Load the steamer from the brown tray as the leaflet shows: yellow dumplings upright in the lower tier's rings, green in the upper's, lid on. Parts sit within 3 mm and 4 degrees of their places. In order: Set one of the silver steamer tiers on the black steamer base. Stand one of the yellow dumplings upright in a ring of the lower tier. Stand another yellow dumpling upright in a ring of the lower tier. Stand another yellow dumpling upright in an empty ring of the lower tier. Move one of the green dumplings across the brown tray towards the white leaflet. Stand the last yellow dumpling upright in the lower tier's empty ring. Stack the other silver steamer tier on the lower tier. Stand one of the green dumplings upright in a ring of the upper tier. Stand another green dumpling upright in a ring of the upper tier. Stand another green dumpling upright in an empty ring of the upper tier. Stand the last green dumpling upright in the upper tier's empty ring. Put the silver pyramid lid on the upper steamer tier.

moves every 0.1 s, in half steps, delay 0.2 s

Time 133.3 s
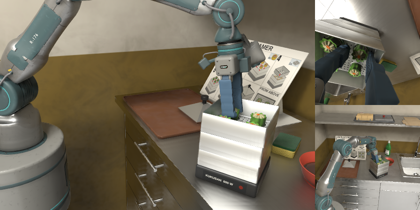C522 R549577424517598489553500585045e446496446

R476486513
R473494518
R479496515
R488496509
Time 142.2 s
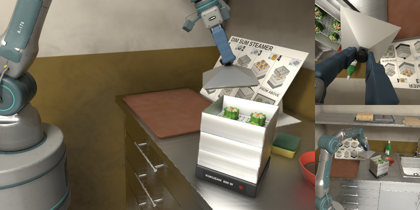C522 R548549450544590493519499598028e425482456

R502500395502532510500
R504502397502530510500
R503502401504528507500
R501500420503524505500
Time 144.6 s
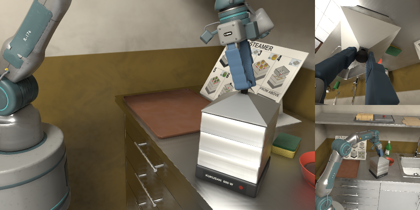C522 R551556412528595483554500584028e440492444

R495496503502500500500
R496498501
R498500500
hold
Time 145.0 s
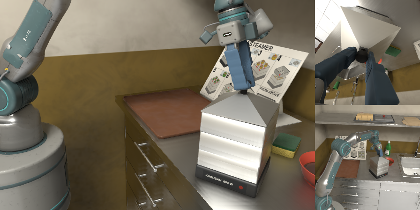C522 R550556412528595483554499584028e439491444

R496498501500500498514
hold
hold
hold
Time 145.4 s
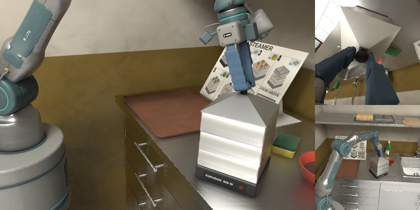C522 R550556412528595483554499584042e439491444

hold
R498496502
R501494506
hold
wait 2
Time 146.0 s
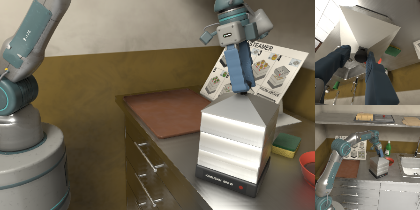C522 R551556413528594483554499584042e440492444

R493482504
R485466507
R476452513
R469450517
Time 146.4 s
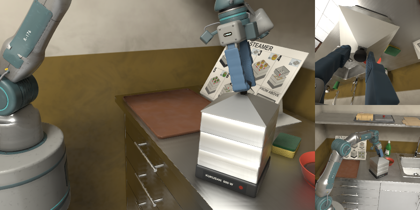C522 R551555413528595483554499584042e439491444

R457462526
R446478532
R448490532
R458494524
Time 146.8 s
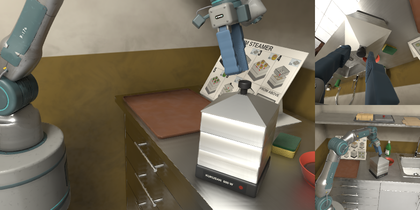C522 R545547417528594483554499584042e433487446

R476498513
hold
hold
hold
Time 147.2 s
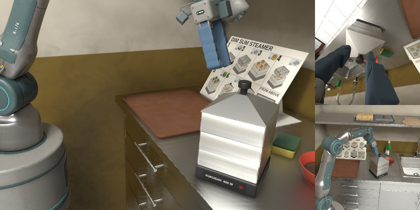C522 R536545422529594483554499584042e424483449

hold
hold
hold
hold
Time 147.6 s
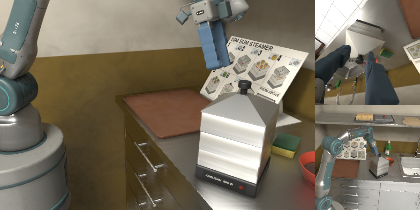C522 R536546422528594483554499584042e425483449

hold
hold
hold
hold
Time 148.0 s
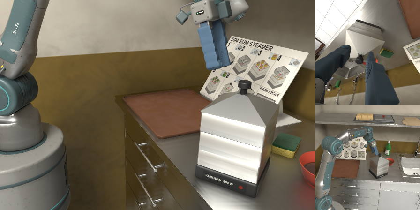C522 R536546422528594483554499584042e425483449

hold
hold
hold
hold
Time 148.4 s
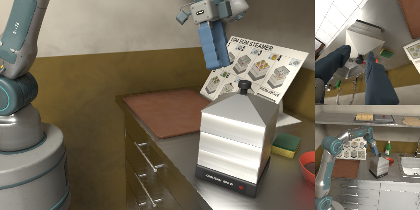C522 R536546422528594483554499584042e425483449

done
